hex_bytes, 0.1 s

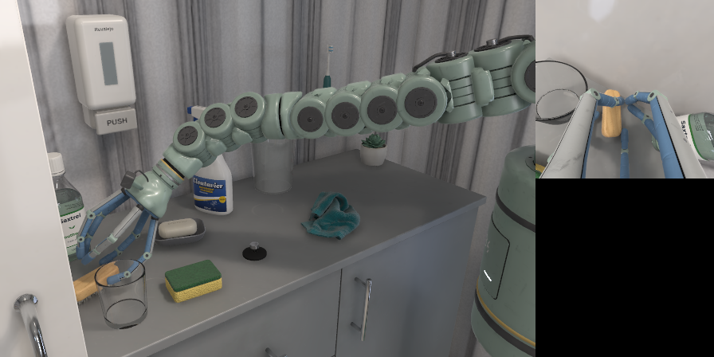R -332 459 716, -68 63 -38, -28 25 93, 41, tips 0 -11 191, 11 -3 192, 7 9 192, -34 47 192, -55 -18 192. Camera 535, 0 39 92, 100 0 0

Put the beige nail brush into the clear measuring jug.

7CA80382E8018007FFC63800800800800800800800800800800800800800800800
